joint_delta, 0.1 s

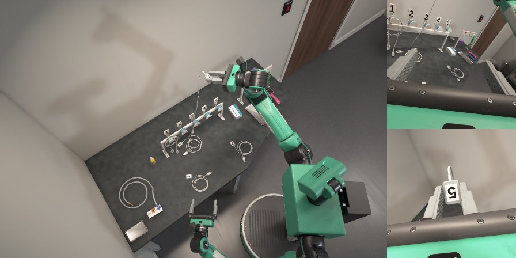R joints 122 46 -46 89 -133 105 31, 549 -421 1660, 93 -27 -24, -27 -96 0, 27. L joints 43 17 -19 103 -76 74 -25, 571 16 1188, -7 -99 -7, -96 5 26, 110. Torso joints 661. Camera 524 325 2578, 8 -47 -88, -100 -6 -6

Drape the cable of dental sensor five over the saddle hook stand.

R538474491455469479478496
